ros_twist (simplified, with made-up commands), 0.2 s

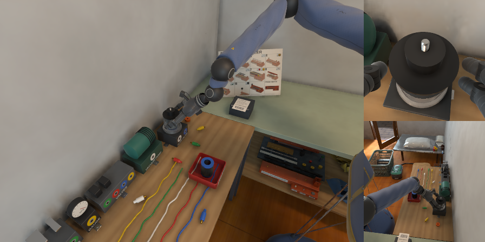R 873 -30 136, 71 18 -68, 24 -97 -1, 104, tips 0 -64 177, 15 63 178, -15 63 178. Camera 399 528 725, 46 -61 -64, -82 -57 -5

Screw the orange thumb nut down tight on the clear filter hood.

twist: {linear: {x: -0.107, y: -0.042, z: 0.104}, angular: {x: -0.03, y: 0.08, z: 0.07}}
gripper: {position: 0.104}
thumb: {thumb_x: 0.000, thumb_y: 0.008, thumb_z: 0.000}
index: {index_x: 0.000, index_y: 0.000, index_z: 0.000}
middle: {middle_x: 0.000, middle_y: 0.000, middle_z: 0.000}
